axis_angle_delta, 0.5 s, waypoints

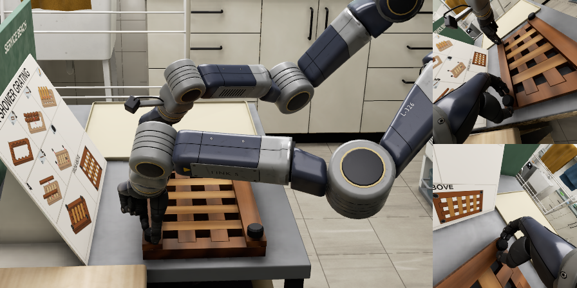R 600 -150 931, 0 0 -100, 46 -89 0, 32, tips 15 23 124, 23 70 125, 7 70 126, -10 41 56, -22 42 51. L 600 153 932, 0 0 -100, -20 98 0, 32, tips 15 -24 124, 24 -71 125, 6 -71 125, -10 -42 56, -22 -42 51. Base. Camera 581 1158 1545, -8 -91 -41, -100 8 2

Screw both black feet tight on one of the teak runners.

right position: 0.0 -0.1 0.0; rotation: 0.01 0.00 1.00 51.1; gripper: 3.5; thumb: 0.0 -0.1 0.0; index: 0.0 0.2 0.0; middle: 0.0 0.2 0.0; ring: 0.0 -0.1 0.7; little: 0.0 -0.1 0.7
left position: 0.0 0.0 0.0; rotation: 0.00 0.00 1.00 51.2; gripper: 3.5; thumb: 0.0 0.2 0.0; index: 0.0 0.0 0.0; middle: 0.0 -0.1 0.0; ring: 0.0 0.1 0.7; little: 0.1 0.2 0.7
base: 0.0 0.0 0.0
